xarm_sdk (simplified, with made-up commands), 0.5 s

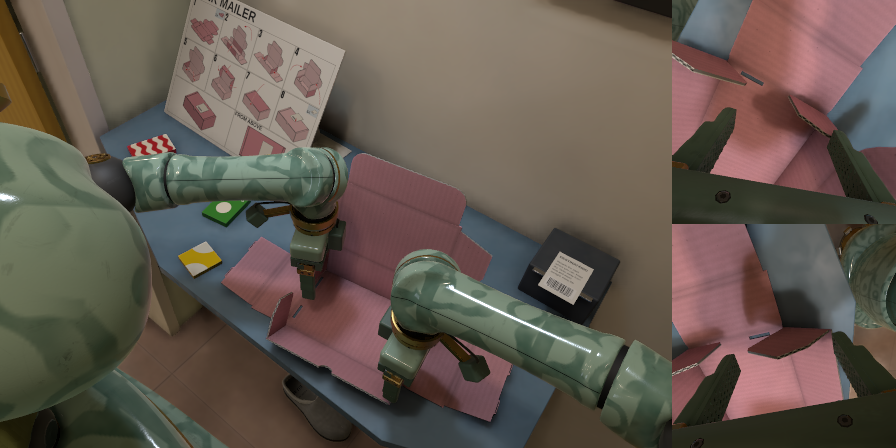R 411 -112 78, 8 2 -100, -100 -1 -8, 85. L 485 91 77, 3 0 -100, 94 34 3, 85. Base. Camera 49 -194 761, 58 34 -74, 53 -85 3
right.set_servo_cartesian([411.2, -112.4, 78.5, -175.5, 0.8, -89.3])
right.set_gripper_position(656)
left.set_servo_cartesian([485.5, 90.9, 77.5, 178.3, 0.8, 109.9])
left.set_gripper_position(655)
base.move(0.0, 0.0, 0.0)

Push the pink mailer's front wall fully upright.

right.set_servo_cartesian([415.6, -112.8, 76.5, -175.8, 0.7, -89.3])
left.set_servo_cartesian([485.4, 91.8, 65.3, 180.6, 0.5, 109.9])
left.set_gripper_position(658)
base.move(-0.1, -0.1, 0.0)
